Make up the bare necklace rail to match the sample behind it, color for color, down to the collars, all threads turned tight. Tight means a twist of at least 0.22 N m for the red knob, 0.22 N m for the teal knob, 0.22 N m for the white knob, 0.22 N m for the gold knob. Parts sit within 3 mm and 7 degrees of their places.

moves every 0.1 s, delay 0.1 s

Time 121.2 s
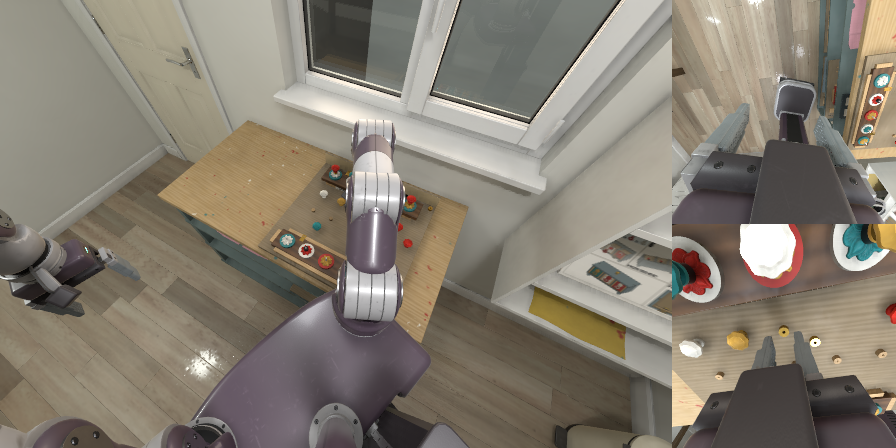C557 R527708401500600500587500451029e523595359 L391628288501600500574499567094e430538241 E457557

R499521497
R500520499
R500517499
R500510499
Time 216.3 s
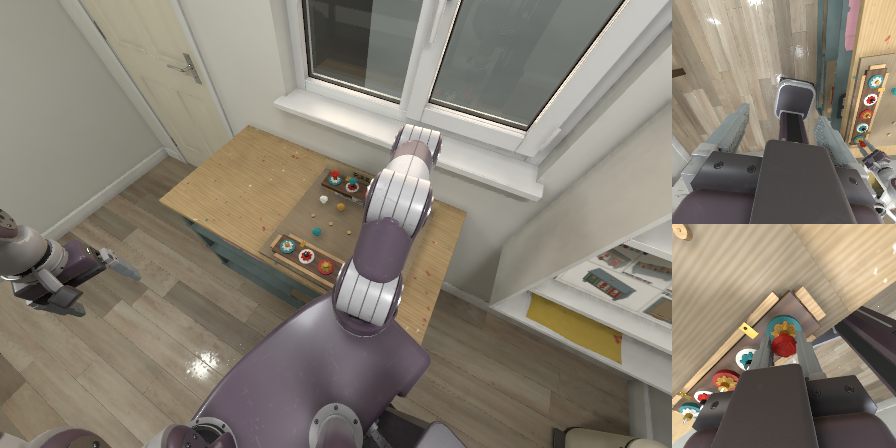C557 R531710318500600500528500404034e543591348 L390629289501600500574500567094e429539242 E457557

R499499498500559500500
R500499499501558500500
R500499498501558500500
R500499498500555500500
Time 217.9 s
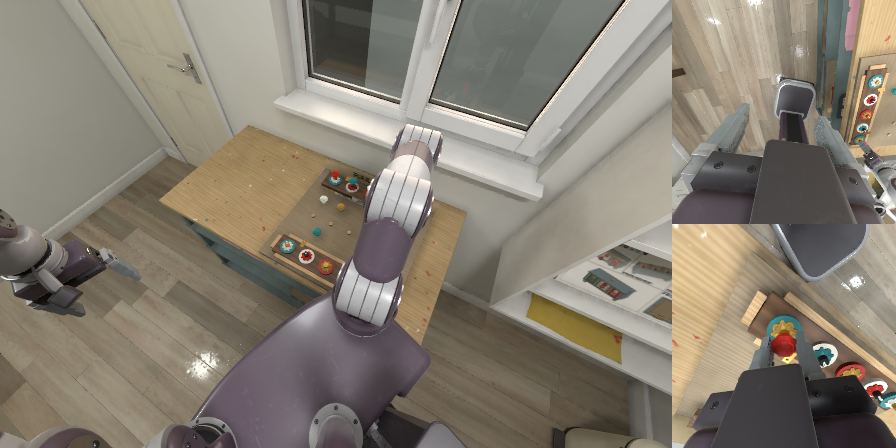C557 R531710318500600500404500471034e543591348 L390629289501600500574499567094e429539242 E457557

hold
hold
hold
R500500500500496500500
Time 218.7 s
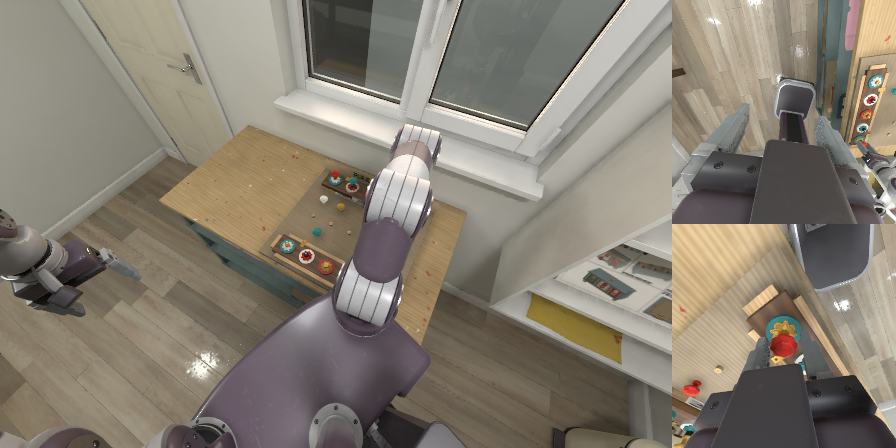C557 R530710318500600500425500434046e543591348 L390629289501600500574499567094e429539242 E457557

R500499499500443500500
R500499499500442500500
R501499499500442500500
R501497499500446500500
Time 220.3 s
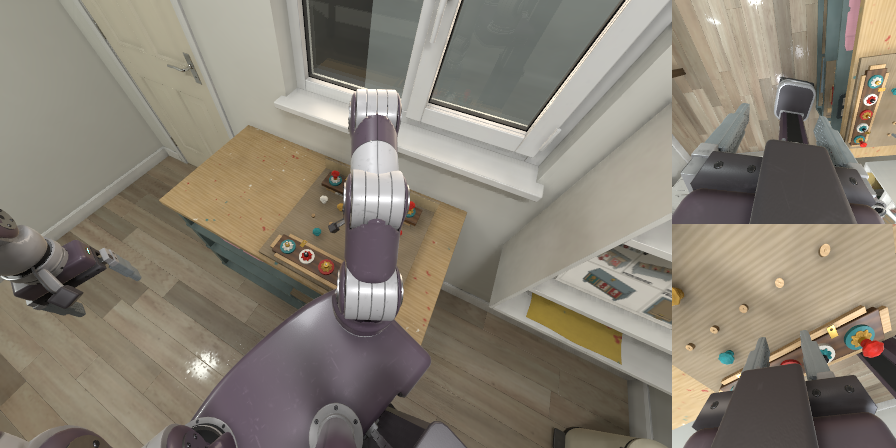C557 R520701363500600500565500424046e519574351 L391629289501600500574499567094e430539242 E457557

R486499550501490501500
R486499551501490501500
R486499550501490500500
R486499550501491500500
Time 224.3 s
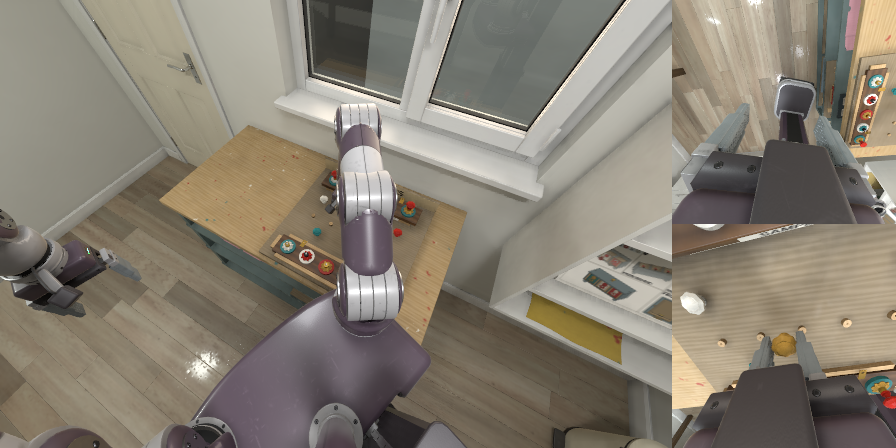C557 R513706383500600501587501451034e514584357 L391629288501600500574500567094e430539242 E457557

R508499445
R508499444
R508499445
R507499448500500500500
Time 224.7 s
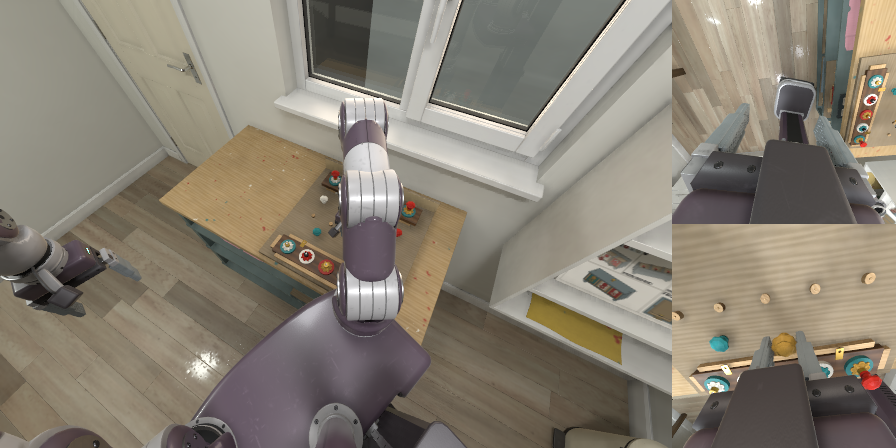C557 R516706361500600501587500451034e516579352 L391629288501600500574500567094e430539242 E457557

R506499454e504501499 Le500501500
R505499466e503502501
R503500477
R502500489
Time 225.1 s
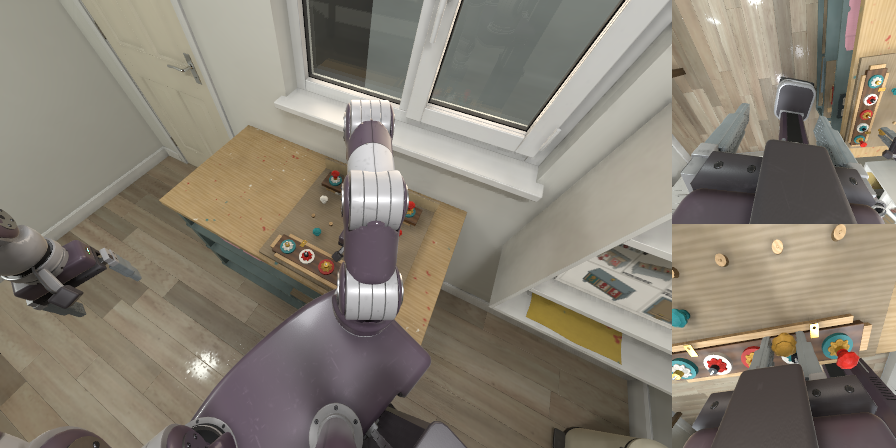C557 R518706341500600501587501451034e518579350 L390629289501600500574499567094e429539242 E457557

hold
hold
hold
hold
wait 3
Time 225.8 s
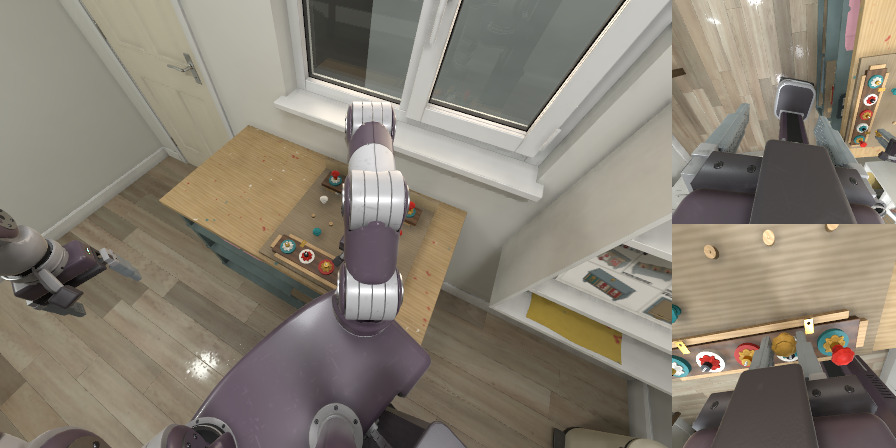C557 R519706340500600500587500451034e519579350 L391629289501600500574499567094e430539242 E457557

hold
hold
R500499499
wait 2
R496500490
R492501482
R489502478
R489502478
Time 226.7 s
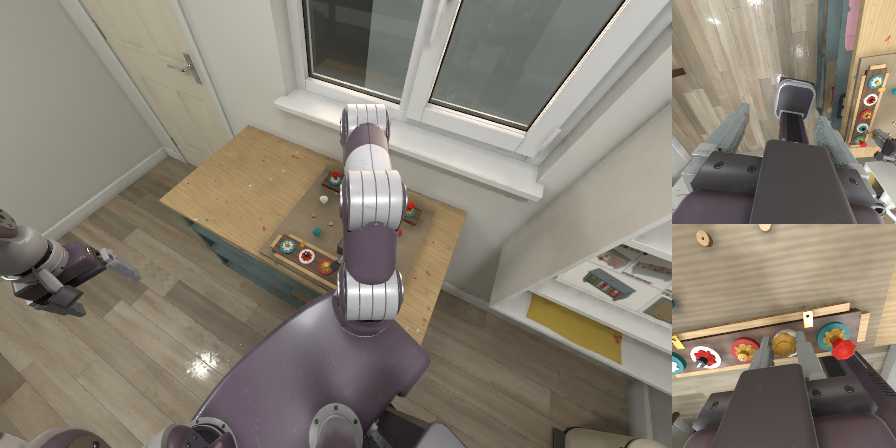C557 R516707334500600501587500451034e515581350 L391629289501600500574500567094e430539242 E457557

R492502481
R495501488
R498501493
R499502497
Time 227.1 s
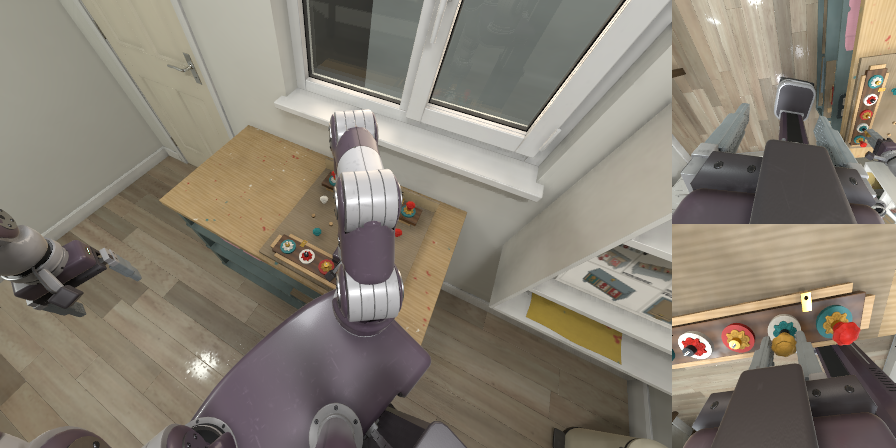C557 R513708329500600500587500451034e511584350 L391629289501600500574499567094e430539242 E457557

R500503499
R500503499
R501502499
hold
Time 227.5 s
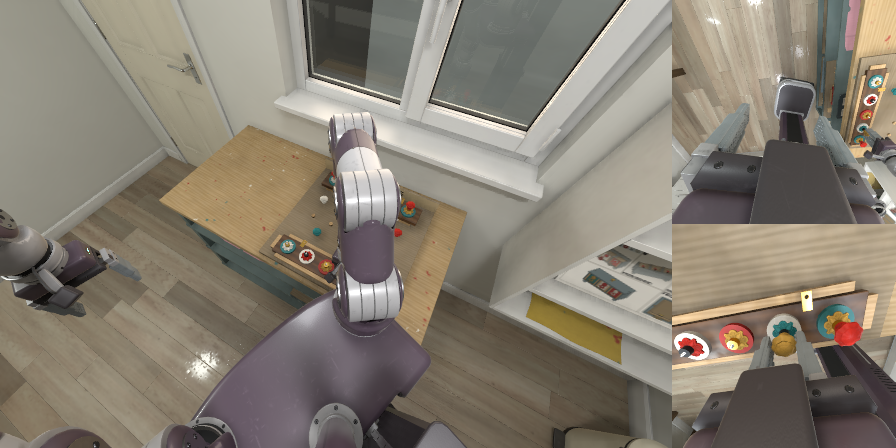C557 R513709329499600500587501451034e511586351 L391629289501600500574499567094e430539242 E457557

hold
R501500500500500499504
R501501500500504499500
R501501499500521500500
R501501499500540500500
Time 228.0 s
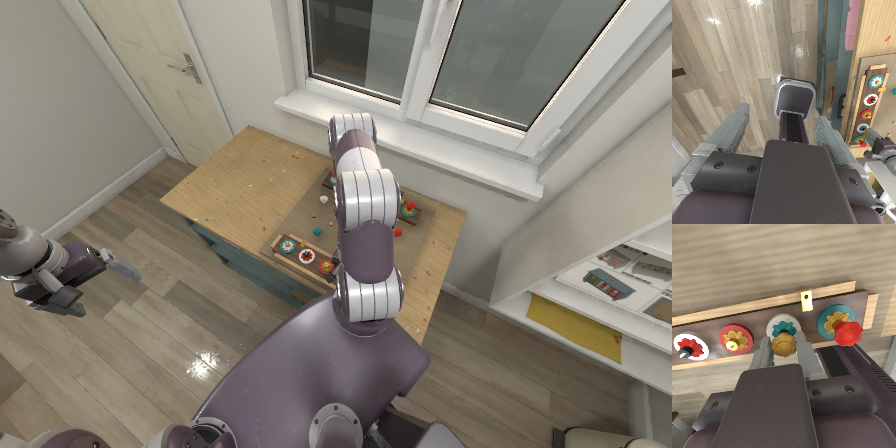C557 R513709329500600500584500446034e511586351 L391629289501600500574499567094e430539242 E457557

R501501499500550500500
R501501498500553500500
R501501498500553500500
R501501498500553500500
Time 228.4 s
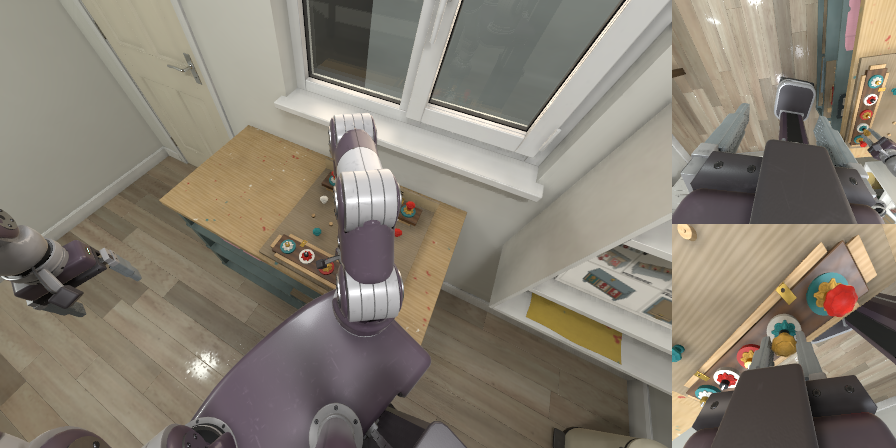C557 R513709329500600500529500404034e511586351 L391629289501600500574499567094e430539242 E457557

R501501498500553500500
R501501498500553500500
R500501498500553500500
R500501497500553500500
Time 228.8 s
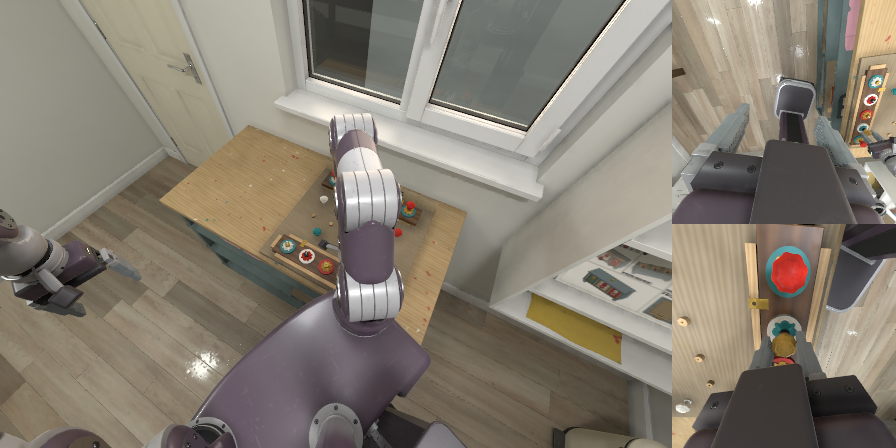C557 R513709328500600500456500410034e511586350 L391629289501600500574499567094e430539242 E457557

R500501497500554500500
R500501497500550500500
R500501498500531499500
R500501498500513499500
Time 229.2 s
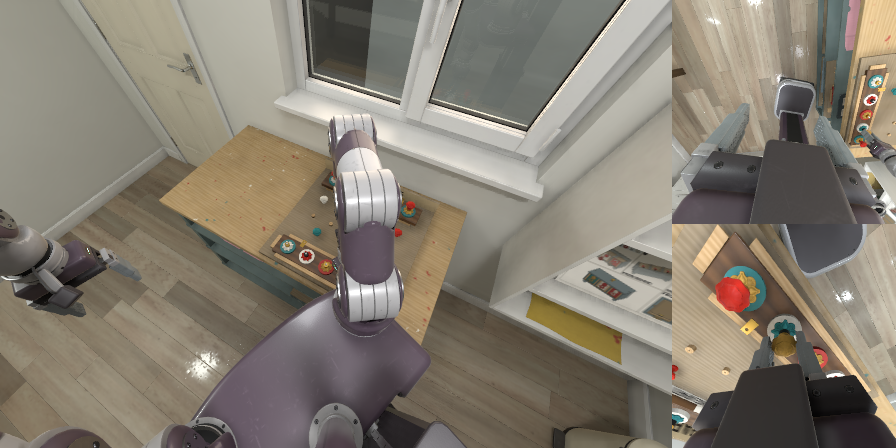C557 R513709328500600500408500461034e510586350 L391629289501600500574499567094e430539242 E457557

R500501498500503500500
hold
hold
R500501498500477500510
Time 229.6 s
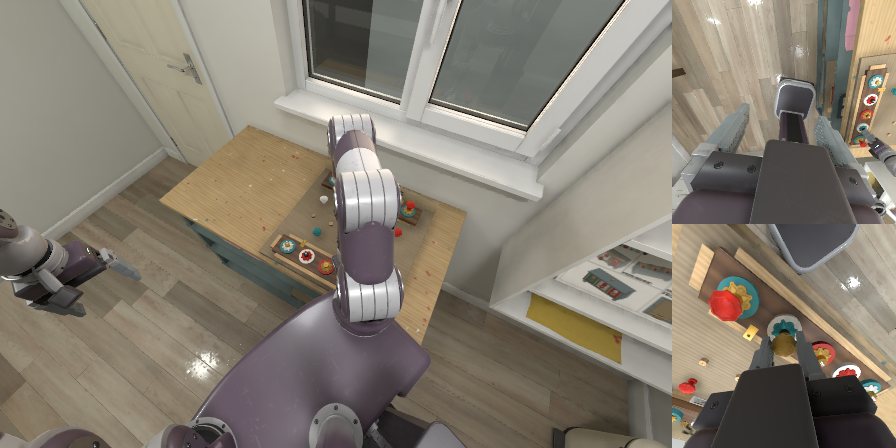C557 R513709328500600500406500466034e510586350 L391629289501600500574499567094e430539242 E457557

R500501498500453500509
R500501498499443500500e499504504 Le500501500
R500500499500443500500
R500499499500443500500
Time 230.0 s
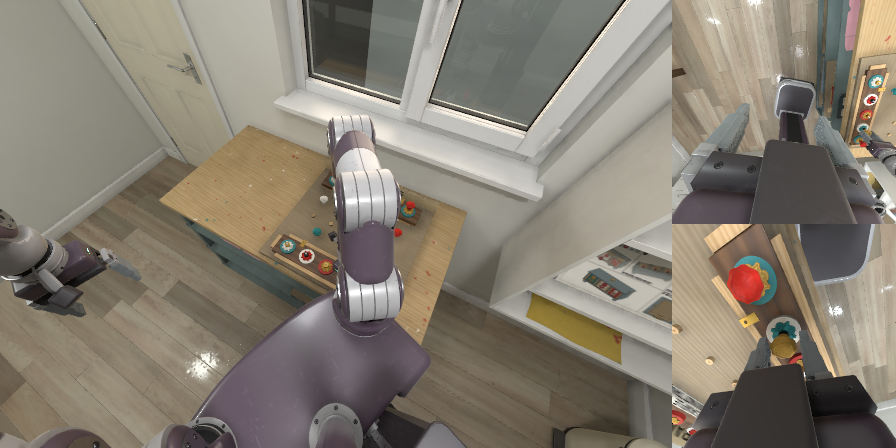C557 R513710328500600500444500417043e510587351 L391629289501600500574499567094e430539242 E457557

R500499500500442500500
R500499499500442500500
R501499499500442500500
R501499499500443500500
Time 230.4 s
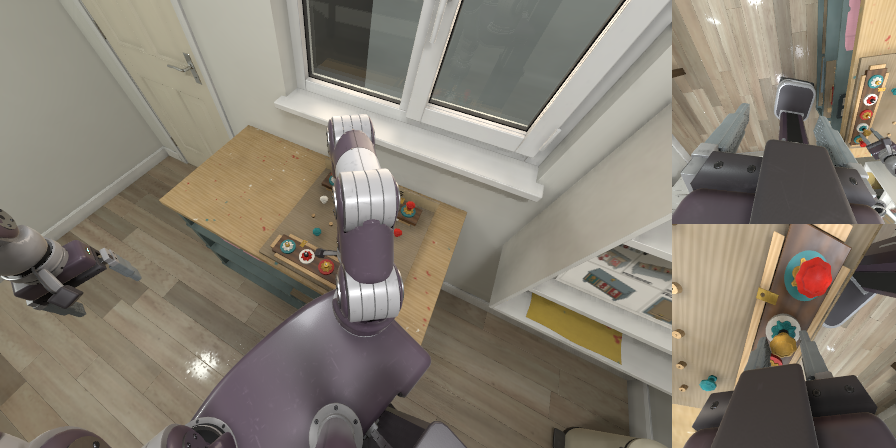C557 R513710328500600500525500403043e510586351 L391629289501600500574499567094e430539242 E457557

R500500499499444499500
R500500499499443499500
R500499499500443500500
R500499499500442500500
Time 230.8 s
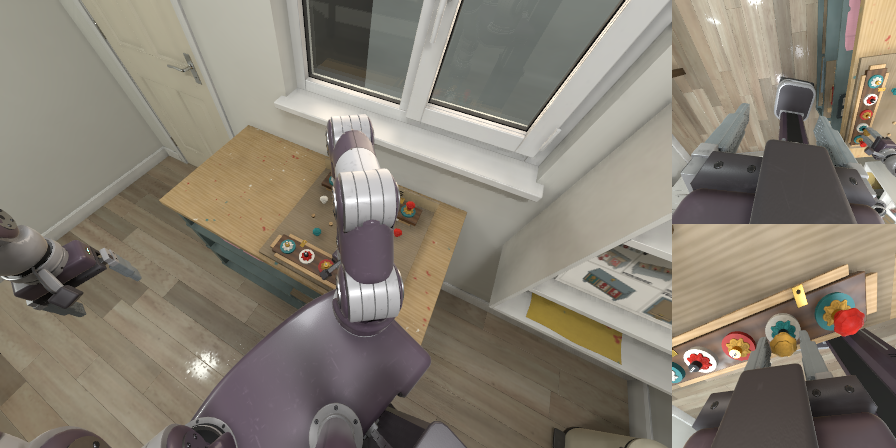C557 R513710328500600500588500453043e510586351 L391629289501600500574499567094e430539242 E457557

R501499499500443500500
R501499499499443500500
R500499499500443500500
R500500499500443500500
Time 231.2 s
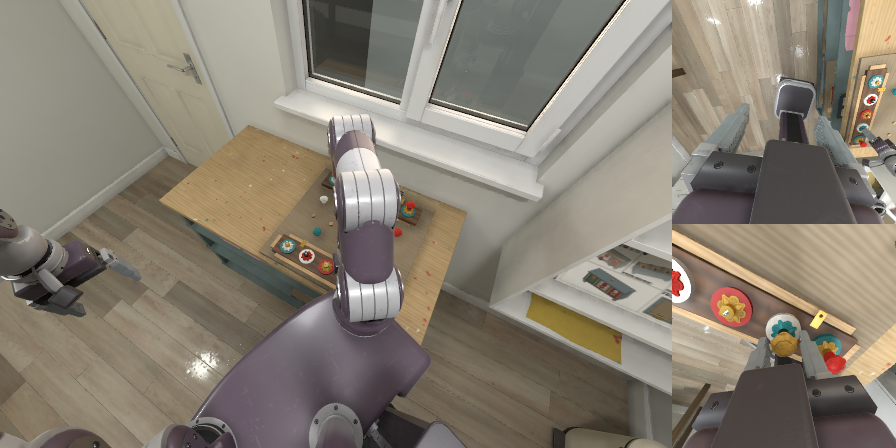C557 R513710328500600500594500534043e510586351 L391629289501600500574499567094e430539242 E457557

R500499499500442499500
R500499499500443499500
R500499499500443500500
R501500500500443500500
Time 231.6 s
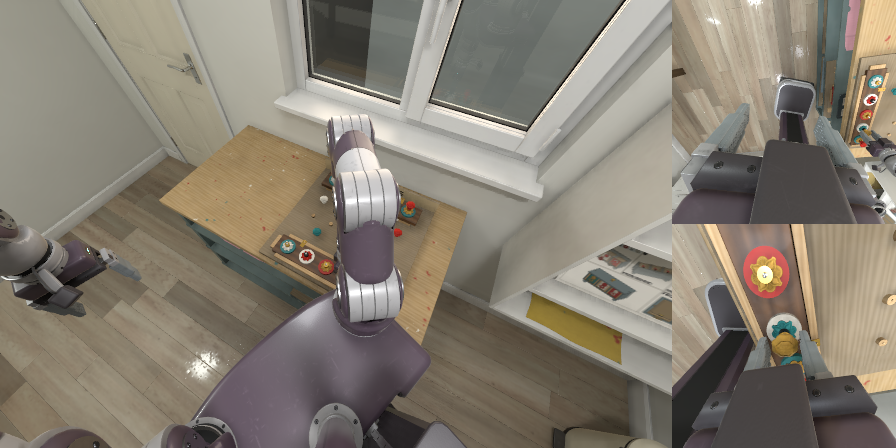C557 R513710328500600500538500592043e510586350 L391629289501600500574499567094e430539242 E457557

R501499500500442500500
R500499499500443500500
R500499499500450500486
R500499500500490500500e499501503 Le500501500
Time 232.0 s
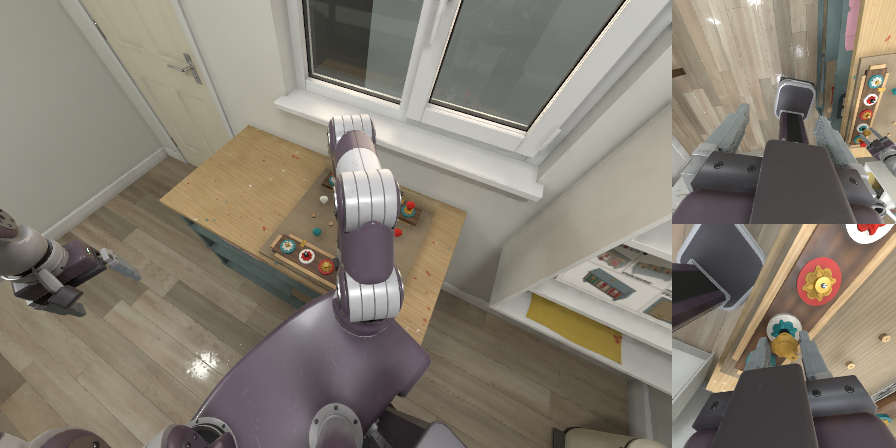C557 R513710328500600500457500590042e510586350 L391629289501600500574499567094e430539242 E457557

R500499499500531500500
R500499499501554500500
R500499499501558500495
R500499499500557500500
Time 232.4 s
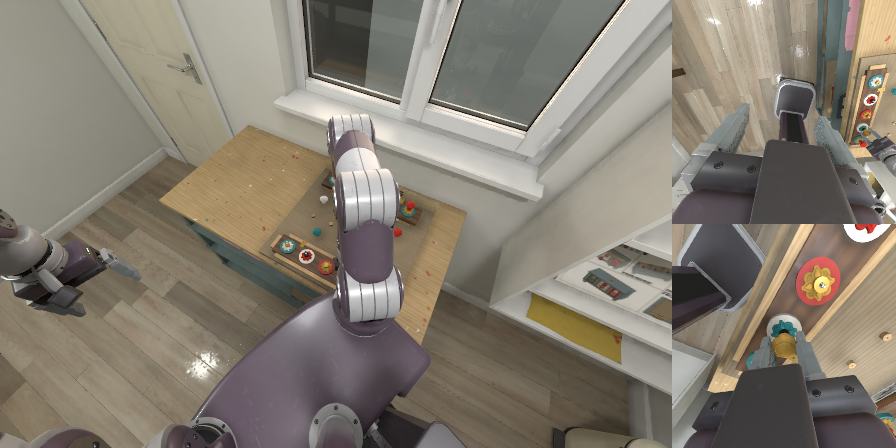C557 R513710328500600500499500600034e510586351 L391629288501600500574499567094e430539242 E457557

R500499499500557500500
R500499499500558500500
R500499499500557500500
R500499499501557500500
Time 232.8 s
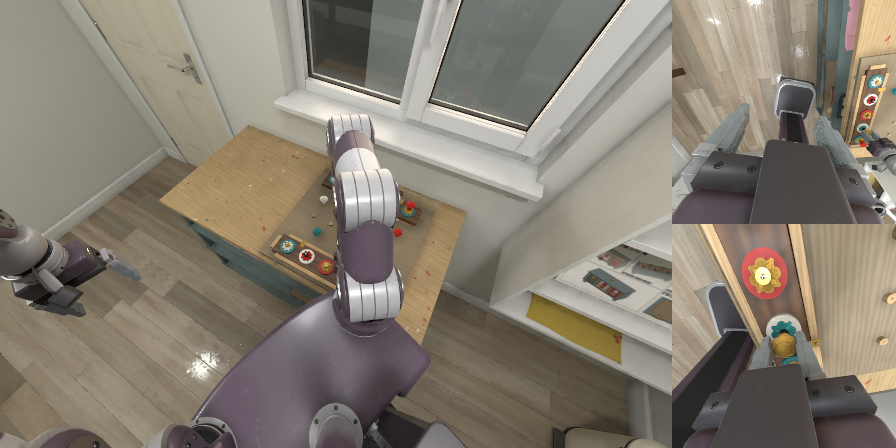C557 R513710329500600500573500568034e510586351 L390629289501600500574499567094e429539242 E457557

R500499499501558500500
R500499498501557500500
R500499498500557500500
R500499498500557500500e500501503 Le500501500
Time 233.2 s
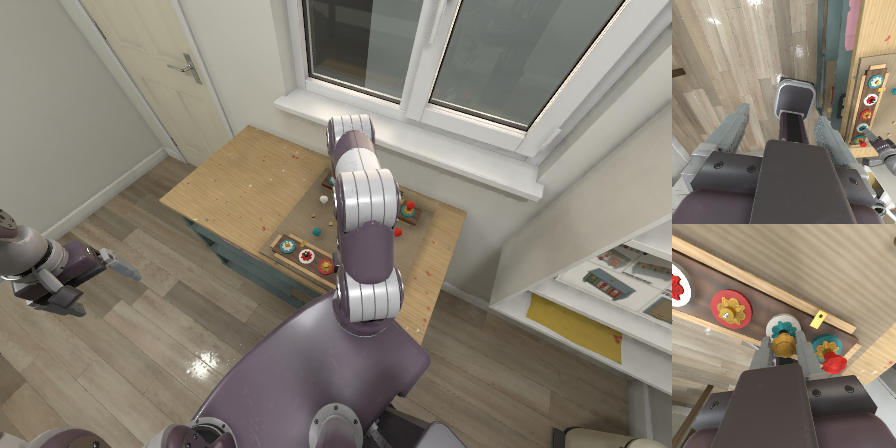C557 R513710328500600500600500491034e510586350 L390629288501600500574500567094e429539242 E457557

R500499498500558500500
R500499499501557500500
R500499499501558500500
R500499499501557500500
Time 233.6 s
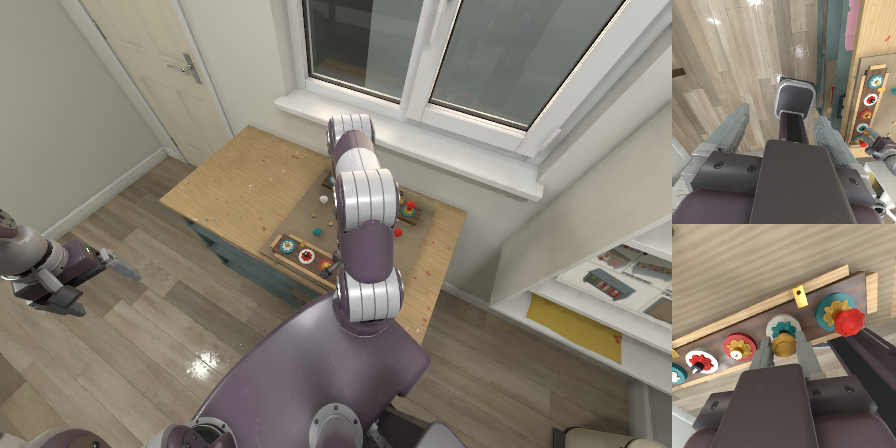C557 R513710328500600500560500420034e510586351 L390629288501600500574499567094e429539242 E457557

R500499499501557500500
R499499499501558500500
R499499499501557500500
R500499499501558501500
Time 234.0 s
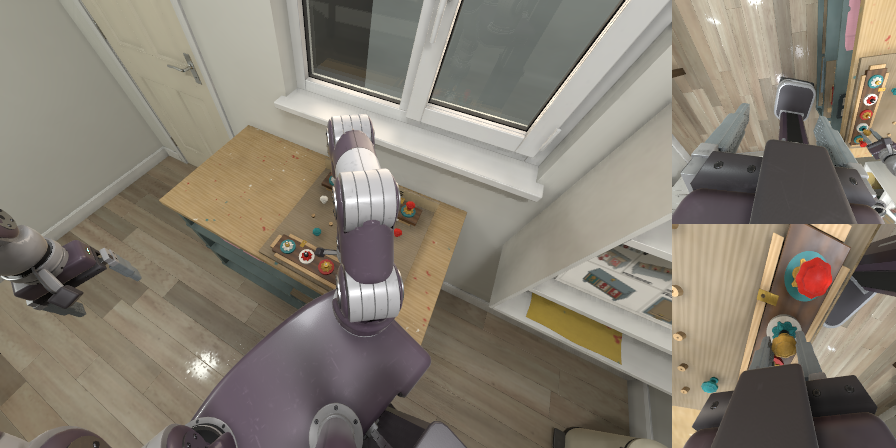C557 R513710328501600500481500402034e509586350 L390629289501600500574500567094e429539242 E457557

R500499499501554501500
R500499499501535500500
hold
R500499499500502499500
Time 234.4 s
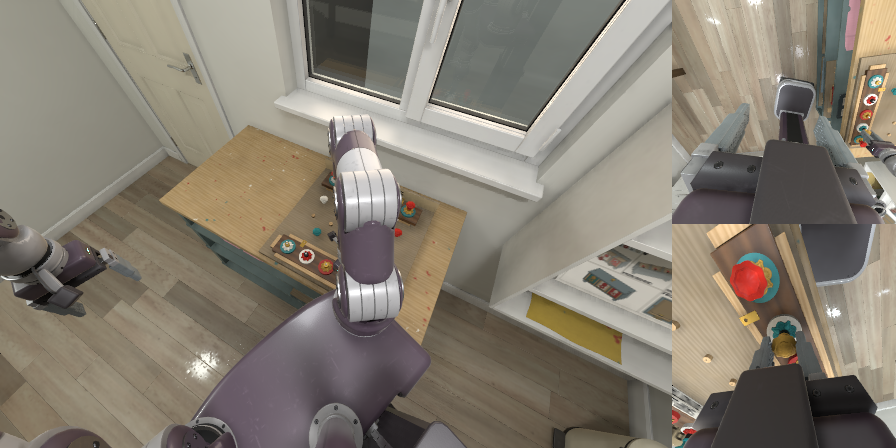C557 R513710328500600500428500430034e510586350 L391629289501600500574499567094e430539242 E457557

hold
hold
R500499499501477500510
R500499499500454500509
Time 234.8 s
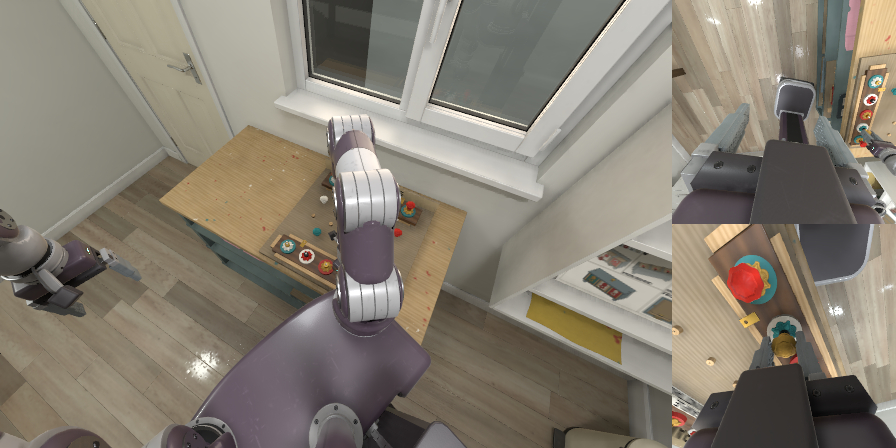C557 R513710328500600500430500429034e510586350 L391629289501600500574499567094e430539242 E457557

R500499499500443500500e500501504 Le500501500
R500499500500442500500
R500500499500443500500
R500500499500442500500
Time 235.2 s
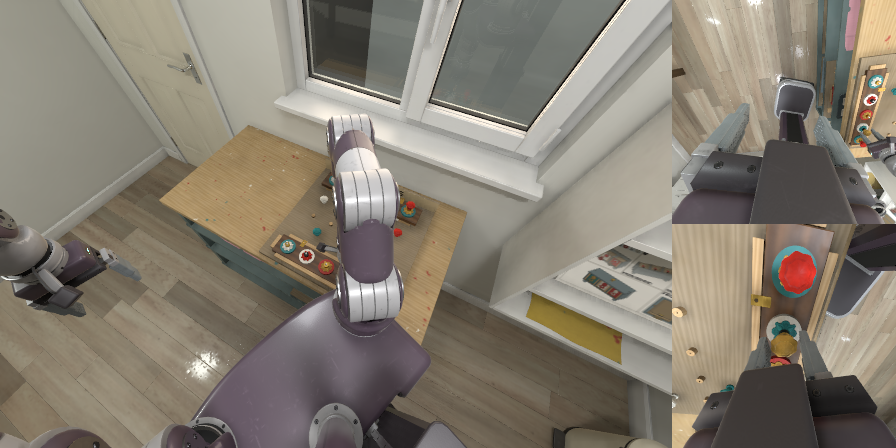C557 R513710329500600500504500400043e510586351 L391629289501600500574499567094e430539242 E457557

R500499499499443500500
R501499499499443500500
R501499499500443500500
R500499499500443500500
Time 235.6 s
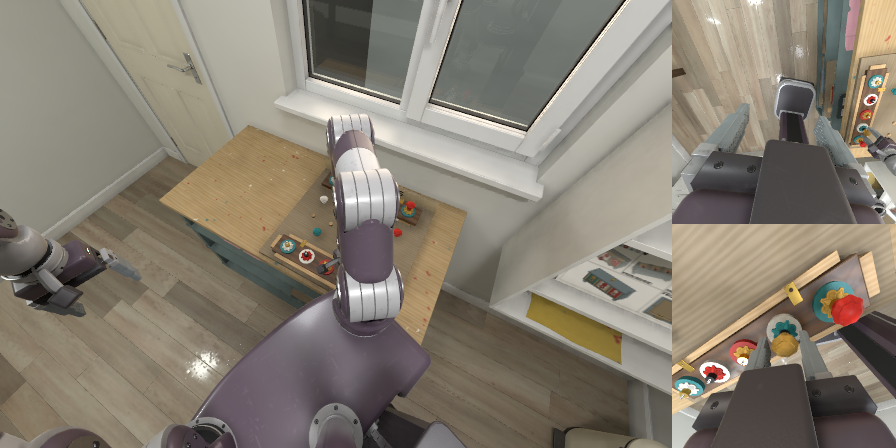C557 R513710329500600500577500436043e510586351 L391629289501600500574499567094e430539242 E457557

R500499499500443500500
R500499499500442500500
R501499499500443500500
R501499499500443499500
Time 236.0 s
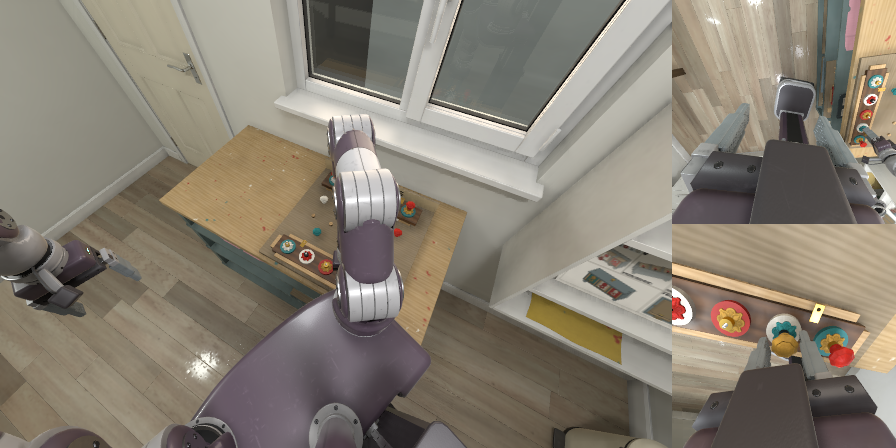C557 R513710329500600500600500503043e510586351 L391629289501600500574499567094e430539242 E457557

R500500499500443499500
R500500499500443500500
R500499498499442500500
R500499499500443500500
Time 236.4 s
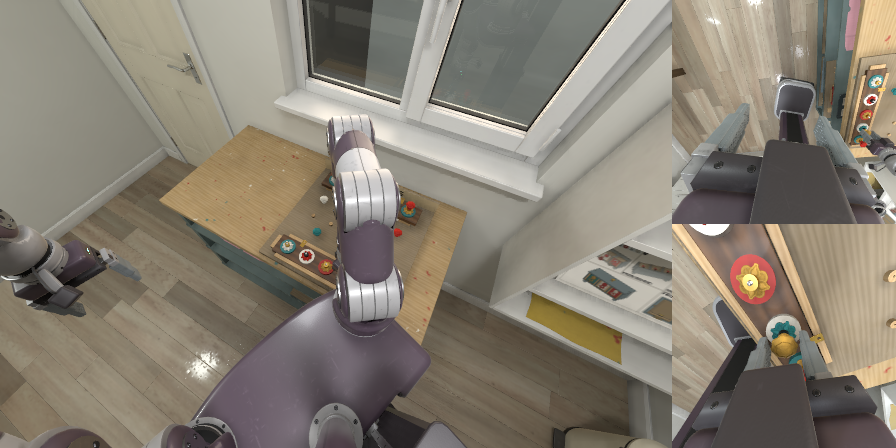C557 R513710329500600500564500577043e510586351 L391629289501600500574499567094e430539242 E457557

R500499499500443500500
R501499499500443499500
R501499499500443499500
R500500499500442500500
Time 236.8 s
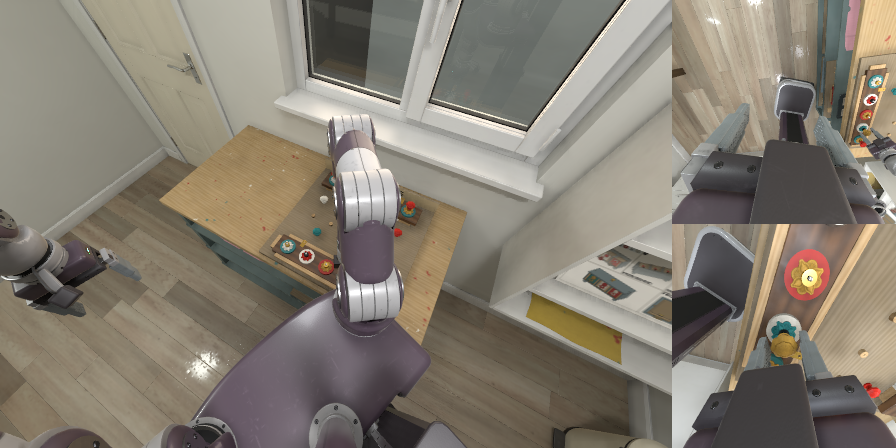C557 R513710329500600500477500597043e510586350 L391629289501600500574499567094e430539242 E457557

R500499499500442500500
R500499499500451500487
R500499499500490500500
R501500499500531500500
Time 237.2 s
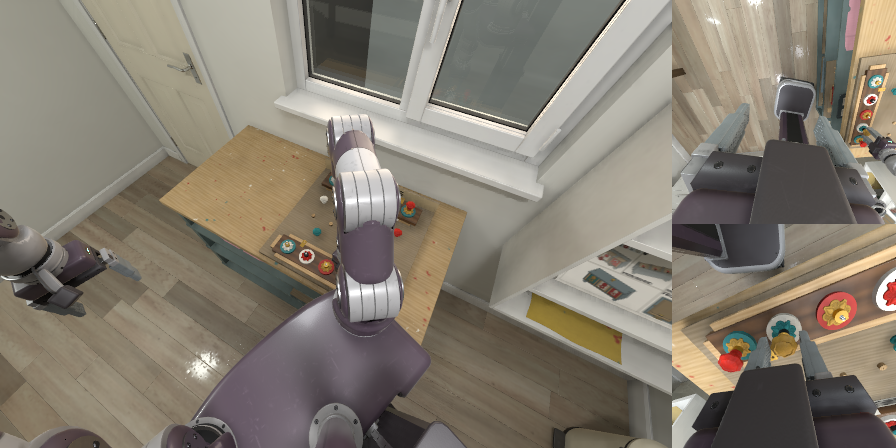C557 R513710329500600500420500559037e510586350 L391629289501600500574499567094e430539242 E457557

R500500499501553500500e500502503 Le500501500
R500500499501559500500
R500500499501558500495
R500500499500558500500
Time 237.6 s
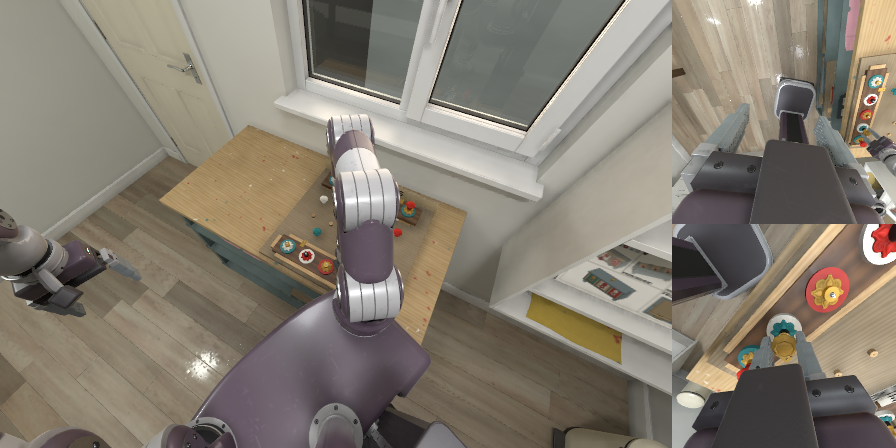C557 R513710328500600500478500597034e510586351 L390629289501600500574499567094e430539242 E457557

R500500499500558500500
R500500499501558500500
R500500499501557500500
R500500499501557500500
